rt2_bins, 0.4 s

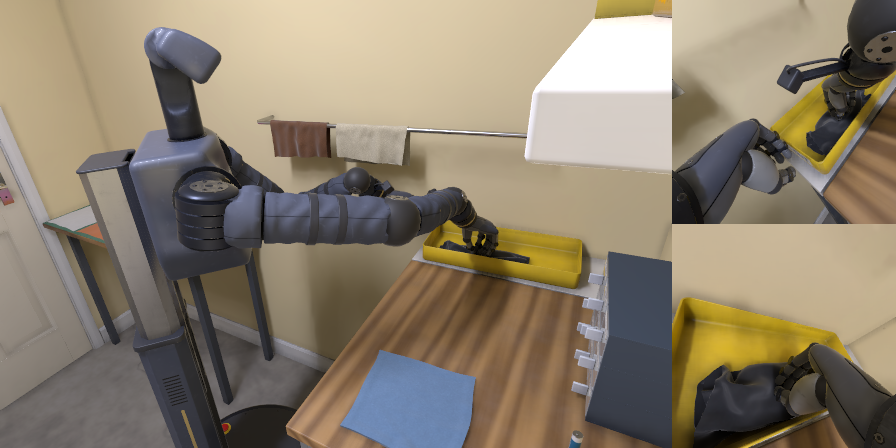R 740 -50 172, 5 6 -100, 99 13 5, 1, tips 16 40 123, 21 56 124, 4 56 124, -13 53 122, -28 55 109. L 597 64 233, 26 -18 -95, -94 -29 -20, 12, tips 15 -34 124, 21 -60 125, 4 -60 125, -13 -61 121, -28 -63 109. Base. Camera 109 -886 768, 24 87 -44, 95 -30 -8

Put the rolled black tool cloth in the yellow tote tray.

0 128 128 127 128 128 128 234 128 125 129 128 130 128 128 129 129 128 131 128 128 131 128 128 128 128 128 128 128 224 128 128 128 128 128 128 128 128 128 128 128 128 128 128 128 128 128 128
